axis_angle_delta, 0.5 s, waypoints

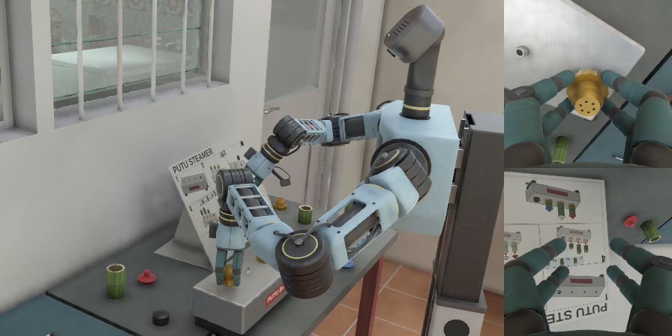R 475 -95 206, 55 14 -82, 2 98 18, 46, tips 19 -31 131, 19 31 131, -19 31 131, -19 -31 131. L 409 209 133, 0 0 -100, -17 98 0, 26, tips 19 21 129, 19 -21 130, -19 -22 130, -19 21 130. Base. Camera 119 1395 826, 20 -92 -33, -97 -23 7

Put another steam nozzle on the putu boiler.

right position: 0.0 0.0 0.0; gripper: 4.6; thumb: 0.0 0.0 0.0; index: 0.0 0.0 0.0; middle: 0.0 0.0 0.0; ring: 0.0 -0.1 0.0
left position: 0.0 0.0 -1.5; rotation: -0.01 0.00 -1.00 7.5; gripper: 1.1; thumb: -0.1 -2.6 -1.2; index: 0.1 4.2 -2.7; middle: 0.2 4.3 -2.6; ring: 0.2 -4.1 -2.6
base: 0.0 0.0 0.0
